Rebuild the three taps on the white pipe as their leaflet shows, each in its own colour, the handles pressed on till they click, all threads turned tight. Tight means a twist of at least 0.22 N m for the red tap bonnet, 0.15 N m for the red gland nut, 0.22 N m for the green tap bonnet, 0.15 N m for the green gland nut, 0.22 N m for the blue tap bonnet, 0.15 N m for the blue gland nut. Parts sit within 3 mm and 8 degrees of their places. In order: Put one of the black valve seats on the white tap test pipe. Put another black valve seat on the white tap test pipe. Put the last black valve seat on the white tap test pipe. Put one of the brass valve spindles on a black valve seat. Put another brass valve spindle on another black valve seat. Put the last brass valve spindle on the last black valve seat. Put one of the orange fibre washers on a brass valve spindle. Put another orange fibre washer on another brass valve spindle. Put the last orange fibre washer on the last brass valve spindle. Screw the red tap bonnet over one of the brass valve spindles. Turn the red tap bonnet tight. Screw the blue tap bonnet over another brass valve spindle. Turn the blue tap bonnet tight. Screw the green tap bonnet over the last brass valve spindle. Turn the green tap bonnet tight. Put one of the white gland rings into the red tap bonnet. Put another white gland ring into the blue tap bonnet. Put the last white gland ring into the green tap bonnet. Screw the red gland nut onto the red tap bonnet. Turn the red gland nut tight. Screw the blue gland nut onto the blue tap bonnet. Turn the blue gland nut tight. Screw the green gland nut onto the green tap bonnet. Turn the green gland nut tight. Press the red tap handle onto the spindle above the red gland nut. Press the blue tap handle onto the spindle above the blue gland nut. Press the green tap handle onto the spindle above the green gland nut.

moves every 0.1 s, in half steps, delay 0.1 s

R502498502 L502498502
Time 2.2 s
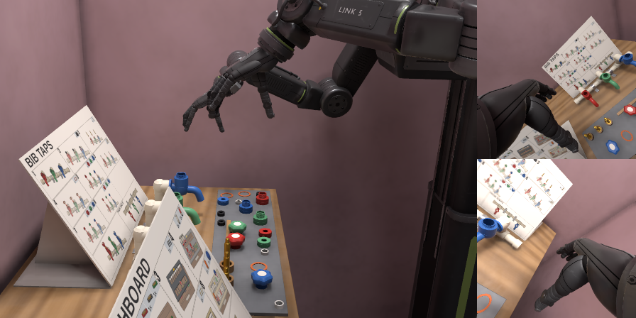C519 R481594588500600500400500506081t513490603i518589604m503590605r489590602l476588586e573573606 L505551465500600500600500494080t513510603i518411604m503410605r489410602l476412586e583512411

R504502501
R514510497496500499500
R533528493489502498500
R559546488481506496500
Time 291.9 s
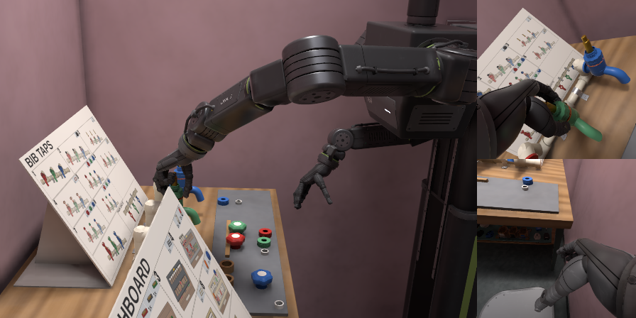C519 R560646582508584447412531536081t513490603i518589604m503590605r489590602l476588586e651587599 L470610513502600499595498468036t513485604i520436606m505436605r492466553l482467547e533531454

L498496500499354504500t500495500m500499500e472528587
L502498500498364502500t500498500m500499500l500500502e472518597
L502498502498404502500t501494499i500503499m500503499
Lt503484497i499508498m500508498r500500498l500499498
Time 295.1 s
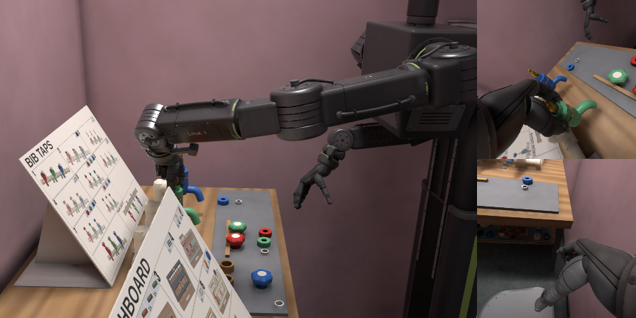C519 R560647582508584446412531536081t513490603i518589604m503590605r489590602l476588586e651587599 L468610513500600497495497400032t512483604i522438606m505438605r492465548l482465543e531550464

L505496503507374503500i500497500m500498500e518410435
L507496505507390503500t500503500i499499500m500501500r500500501l500501501
L507496503506404501500t500501500i499501499r499500503l501502502
L506498501506408499500t499500500i499502499m500501500r499501503l500502504e494424522
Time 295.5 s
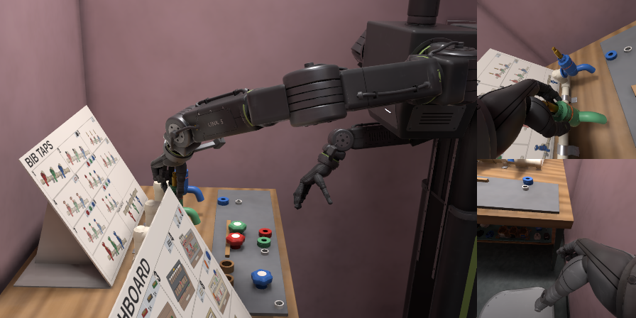C519 R560646582508584447412531536081t513490603i518589604m503590605r489590602l476588586e651587599 L468610513500600497560498420038t513485604i522434606m505436605r492465548l482465543e534538452

L504498501504402499500t500499500r499501506l500501503e496474513
L502496500502396502500i499501500r500501504
L498494500501382504500t500499500r500500504l501500504
L496494499501368504500m500499500
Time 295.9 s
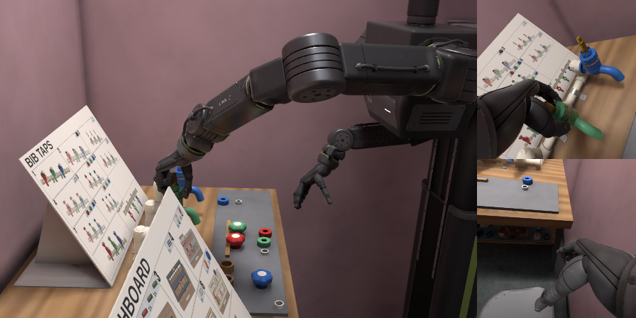C519 R560646582508584447412531536081t513490603i518589604m503590605r489590602l476588586e651587599 L470611513502600499589498454037t513486604i521436605m505436605r491466552l482467546e534530454

L496494501499356504500t500495500i500505500e474528576
L500496500498352502500e472526597
L502498502496382503500t500501500i500505500
L504498501498428500500t501500500i500505500
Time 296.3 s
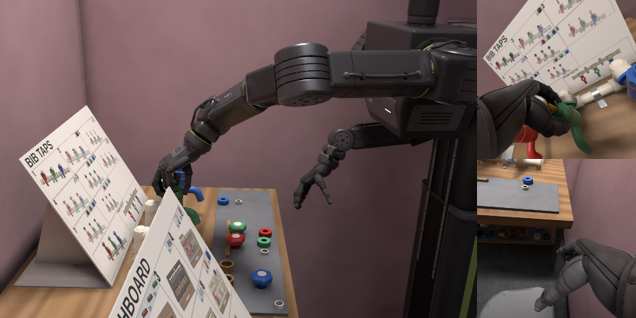C519 R560646582508584447412531536081t513490603i518589604m503590605r489590602l476588586e651587599 L469610513501600501594499535035t511485604i520440605m505435605r492466555l482467550e530534464

L504498501498468500500t502496500i500501500m500501500
Lt502484497i499506498m500506498r500500499l500500499
Lt502478495i499509498m500509498r500500497l500500498
Lt501487497i499507498m500505499
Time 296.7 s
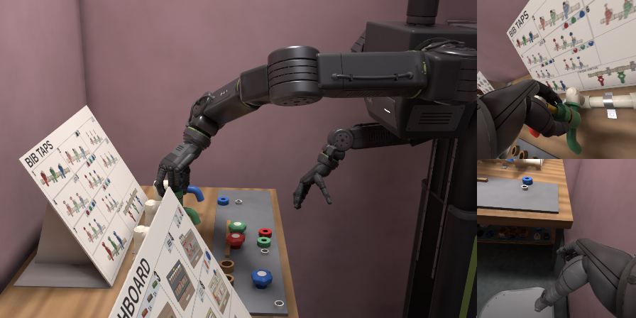C519 R560647582508584447412531536081t513490603i518589604m503590605r489590602l476588586e651587599 L469610513500600500579500562032t512484604i520441605m505437605r492466555l482467550e529536470

L500500498500512500500t501485497i499510498m500504500l500500498
L500500498500554500500t502482496i498512497m499506499r500500498l500500498
L500500498500600500500t502480495r500500498e517480429
L502500498500632500500t502477493i498513496m500507498r500500498l501499498
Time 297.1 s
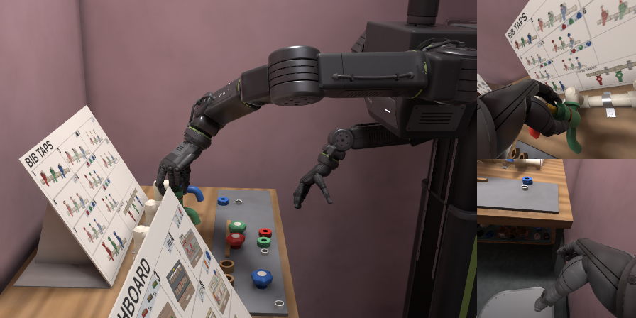C519 R560647582508584446412531536081t513490603i518589604m503590605r489590602l476588586e651587599 L469610513500600500583500556029t512482604i520441605m505440604r492466552l482467547e529536469

L504498497500642500500t502473491i498514496m500508497r500500498e528474415
L504498497502636500500t502471490r500500498l500499498
L504498497502628500500t501472491r500500498
L504498497502616502500t501473491i498515495m500509497r500499498l500500498
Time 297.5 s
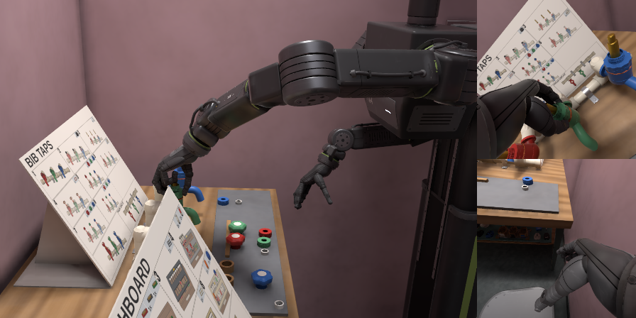C519 R560646582508584447412531536081t513490603i518589604m503590605r489590602l476588586e651587599 L469610513501600499599498485028t513481604i520441605m505440604r492466550l482466545e533532456

L500498498503604504500
L500498498503596504500
L497498496502600502500
L497498496502616502500r500499499l500499500
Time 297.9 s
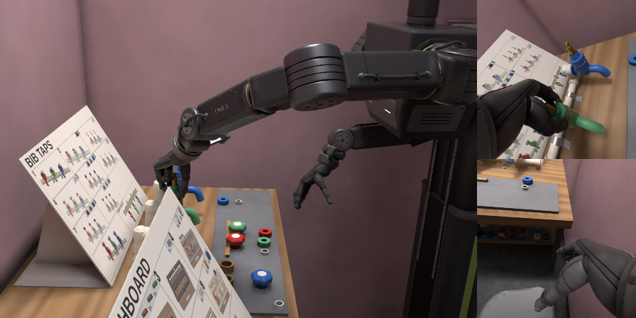C519 R560646582508584447412531536081t513490603i518589604m503590605r489590602l476588586e651587599 L469610513501600498572498431028t513480604i520441605m504440604r492465548l482466543e535535451

L499500496504628499500
L500500498506632499500t499475491
L502500500508626498500
L502500502508594498500
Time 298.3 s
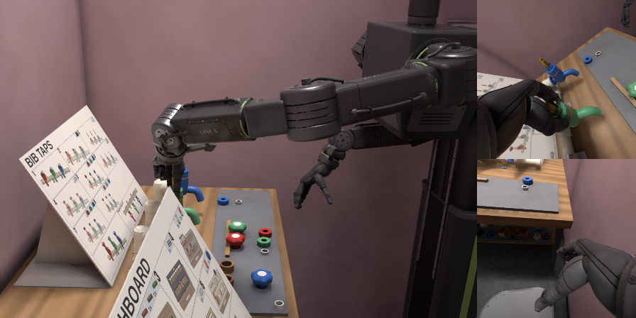C519 R560646582508584447412531536081t513490603i518589604m503590605r489590602l476588586e651587599 L469610513500600497514497401027t515480604i520440605m505440604r492464547l482465543e533549458

L504500501506554499500t497481494i498514496m500508497
Lt499492498i499505499m500503499
L502500500502504500500t501500500i500499500m500499500
L500500500500468500500t501501500i500498500m500499500e510492447
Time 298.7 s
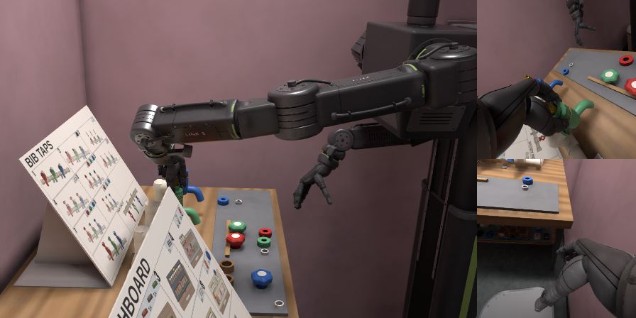C519 R560647582508584447412531536081t513490603i518589604m503590605r489590602l476588586e651587599 L469610513500600500474500403028t514480604i520440605m504439604r492464547l482465543e530552473

L500500500498430500500t501501500i500498500m500498500
L502498500500396502500t500501500i500498500m500498500
L506498499500376502500e531454380
L506496501505372503500m500501500e522422414
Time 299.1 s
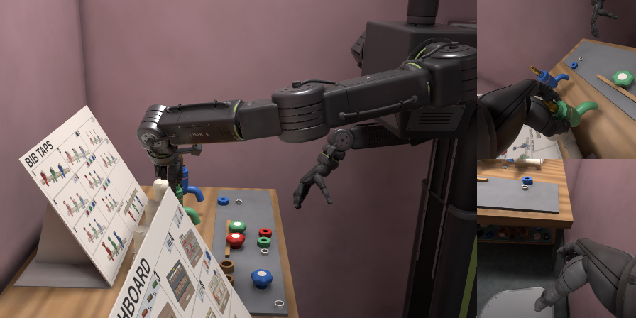C519 R560647582508584446412531536081t513490603i518589604m503590605r489590602l476588586e651587599 L468610513500600497503497400033t515483604i520437605m504437604r492464547l482465543e532550462

L507496505507384503500m500502500
L507496505507398503500
L507498503504408501500i500501500e494408520
L506498501504406499500m500501500e495454515
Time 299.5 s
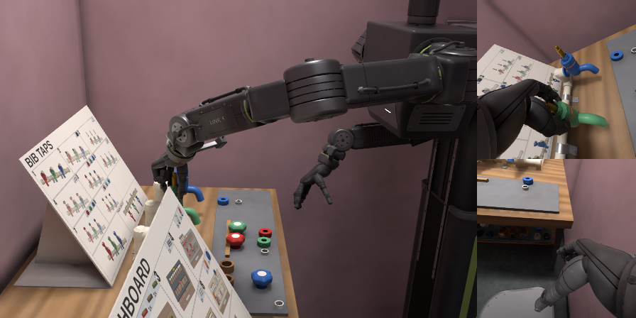C519 R560646582508584447412531536081t513490603i518589604m503590605r489590602l476588586e651587599 L469610513500600498565499424034t514484604i520436605m504438604r492464547l482465543e534536452

L502498502502398500500e496504509
L498496500502384502500
L496494499501370504500e482528542
L496494499499358504500t498497500i499505500m501499501r500502508l500502507
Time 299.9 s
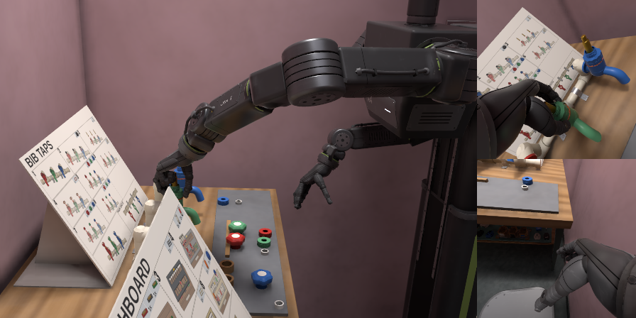C519 R560646582508584447412531536081t513490603i518589604m503590605r489590602l476588586e651586599 L469611513502600500595498469034t515483604i520437605m504437605r492464547l482465543e534532454

L498496500499352504500t498496500e471520591
L502496500496368503500t499500500i500506500e473516599
L502496502496410503500t501497500i500502500m500501500
Lt503485497i499506498m500507498r500500499l501500499
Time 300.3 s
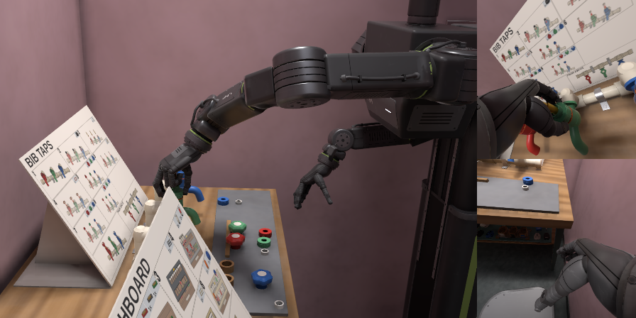C519 R560646582508584447412531536081t513490603i518589604m503590605r489590602l476588586e651587599 L469610513501600501589499545033t511485605i520441606m505437605r492466555l482467550e530536466

L504498499498482500500t504473493i498511497m499512496r500500497l501500498
L504498497t504472491i498513496m500512496
Lt504471490i498514496m500511496l500500498
L502498498500502500500m500511496r500500498l500500498
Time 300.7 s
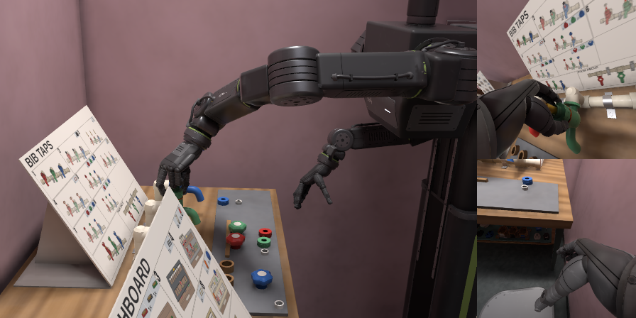C519 R560646582508584447412531536081t513490603i518589604m503590605r489590602l476588586e651587599 L469610513500600500578500562028t512482604i520442605m505440604r492466553l482467548e529536471

L502498498500536500500r500500498
L500498498500582500500r500500498l500500498e513478442
L502498498500622500500
L502498498500640500500r500500498l500499498
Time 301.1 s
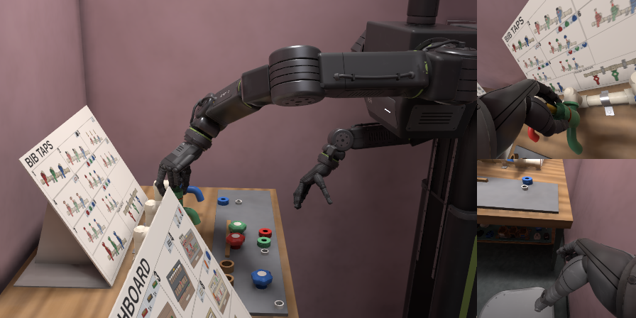C519 R560647582508584446412531536081t513490603i518589604m503590605r489590602l476588586e651587599 L469610513500600500587500549028t512482604i519442605m505440604r492467551l482467546e529535467

L502498498500638500500e526478425
L504498499500628500500
L504498499502618500500r500499499l500499498
L502498500502608502500
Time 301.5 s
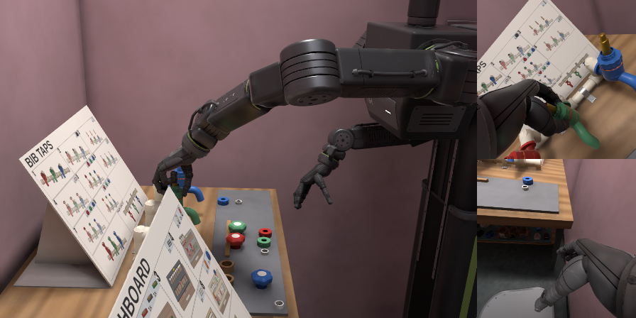C519 R560646582508584447412531536081t513490603i518589604m503590605r489590602l476588586e651587599 L469610513501600499597499476028t514481604i519441605m505440604r492467549l482466544e533531455

L500496500503600504500
L500498500503598504500
L500498498502608502500t501473490i499515495r499499499
L500498498504622499500
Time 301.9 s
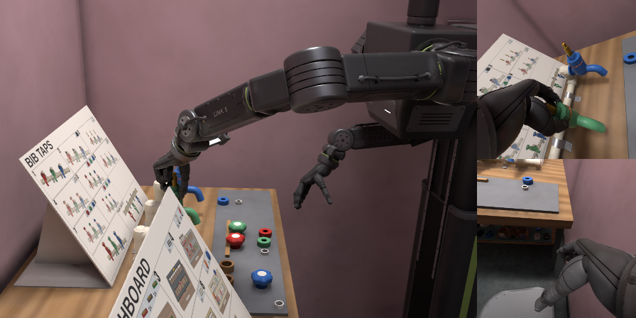C519 R560646582508584447412531536081t513490603i518589604m503590605r489590602l476588586e651587599 L469610513501600498568498426028t513481604i519441605m505440604r492466548l482465543e535536451

L500498500504632499500
L500498500506632499500
L502498502506612499500
L504498501506574499500
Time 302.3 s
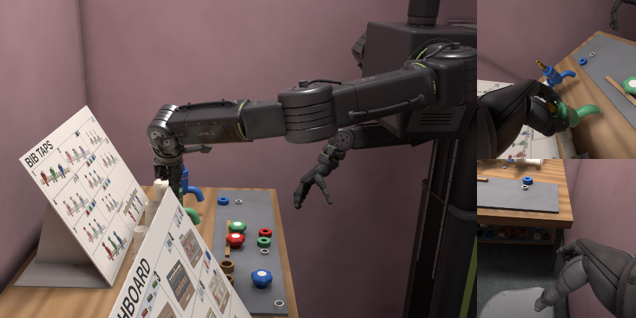C519 R560646582508584447412531536081t513490603i518589604m503590605r489590602l476588586e651587599 L469610513500600497505497400028t514480604i521440605m506440604r491465547l482465543e532550461

Lt499485496i498509498m500507498r500499500
Lt500499500i500501500m500501500r500500499
L502500502500486500500t500501500i500499500m500499500r500501500
L502500500500450500500t500501500i501498500m500498500r500501500e515490420
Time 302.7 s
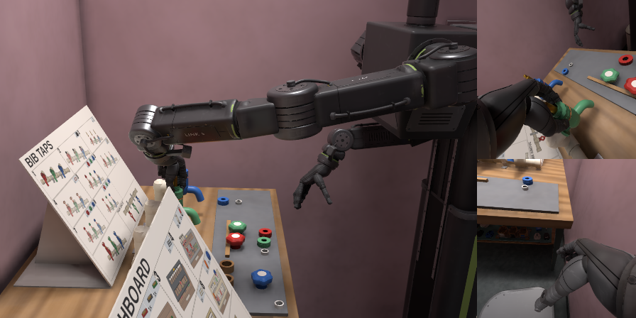C519 R560647582508584447412531536081t513490603i518589604m503590605r489590602l476588586e651587599 L469610513500600500474500403029t514481604i520440605m506439605r491465547l482465543e530552474

L502500500500414500500t500501500i500498500m500498500
L504498499500386502500t500501500i500497500m500497500r500499500
L504498499502370502500m500499500e528440395
L505496503505376503500m500501500e516410436
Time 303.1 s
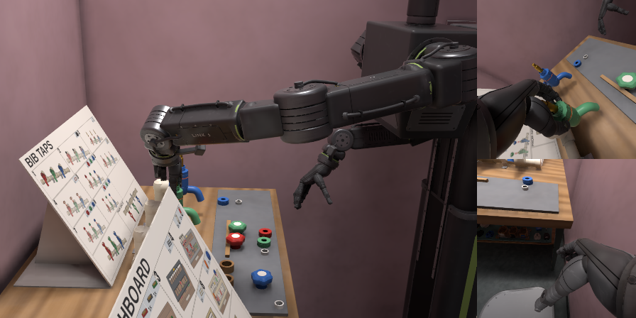C519 R560646582508584447412531536081t513490603i518589604m503590605r489590602l476588586e651587599 L468611513500600497511497401034t514484604i521437605m506437605r491465547l482465542e533549459

L507496505507390503500i500501500
L507496503507404503500t500501500r500500501l500500501e494396511
L506498501504408499500t500501500e492428522
L504498501502404500500r500500501e498476511
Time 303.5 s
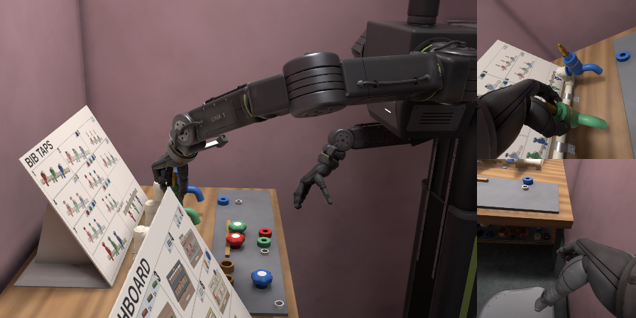C519 R560646582508584447412531536081t513490603i518589604m503590605r489590602l476588586e651587599 L469611513500600498570499428035t514485604i521437605m506438605r492465547l482465543e534534452

L502496500502396502500r500500502l500500501
L498496498501382504500
L496494499501368504500t499499500i499501500m500499500r500501506l501502505
L498494498499356504500t499495500i499505500r500501506l501502506e473524579
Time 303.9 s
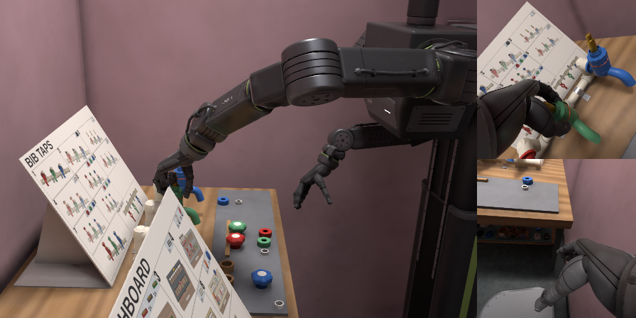C519 R560646582508584447412531536081t513490603i518589604m503590605r489590602l476588586e651587599 L470611513502600499595498468036t514486604i521437605m506437605r492465549l481465544e533532455

L500496500498352502500r500501505e471522600
L502498502498382502500t499500500i500505500e477512590
L504498501498428500500t501498500i500501500
Lt503486498i499506499m499506499r500500499l500500499
